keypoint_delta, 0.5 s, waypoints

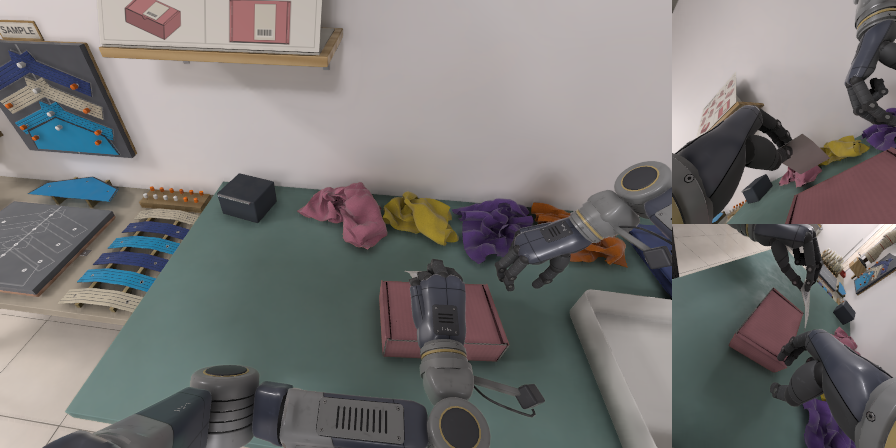R 353 501 390, 1 100 0, -100 1 6, 36, tips 15 21 125, 24 72 125, 6 72 125, -10 40 66, -21 39 59. L 169 451 357, 5 51 86, -4 86 -51, 0, tips 15 -42 123, 23 -54 125, 7 -53 125, -10 -43 56, -22 -42 50. Base. Head 8 42. Camera 1421, 0 67 74, 100 0 0

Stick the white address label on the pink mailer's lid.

R500500500t500500499i500500500m500500500r500500499l500500500 L553515492496498501496498501t501490496i499506498m499505497r500500500l500500500 B500500500 E500500
